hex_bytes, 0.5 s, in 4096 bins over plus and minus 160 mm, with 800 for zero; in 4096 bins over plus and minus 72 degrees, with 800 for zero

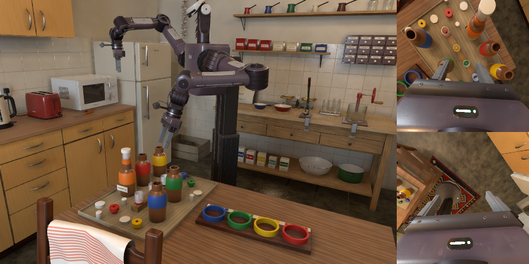R -495 151 1777, 0 100 0, -33 0 94, 110. L -140 398 1130, -32 94 -13, -41 -1 91, 64. Base. Camera 646, 1 29 96, 100 -3 0

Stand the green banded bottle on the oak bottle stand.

8007FF8008008008000006B05E49276A3823B786AE800800800
